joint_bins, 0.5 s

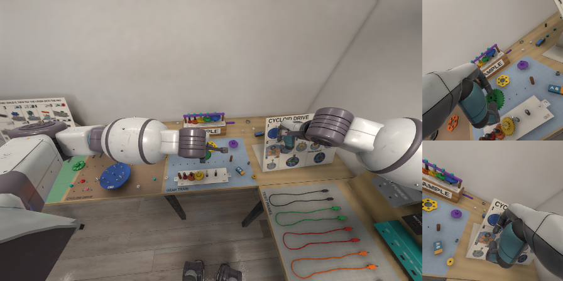R joints 78 68 -80 134 42 -74 71, 546 -229 228, 0 0 -100, 100 0 0, 10, tips 24 37 133, 26 80 135, 9 54 93. L joints 70 48 -83 137 28 -96 92, 493 104 166, 0 0 -100, -99 -15 0, 12, tips 24 -32 134, 27 -75 135, 9 -55 83. Torso joints 554. Base. Head 9 50. Camera 124 12 710, 64 10 -76, 15 -99 0

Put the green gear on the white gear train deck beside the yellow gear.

128 128 128 128 128 128 128 22 128 128 128 128 128 128 128 128 128 128 128 128 128 128 128 128 22 128 128 128 128 128 128 128 128 128 128 124 127 145 128 128
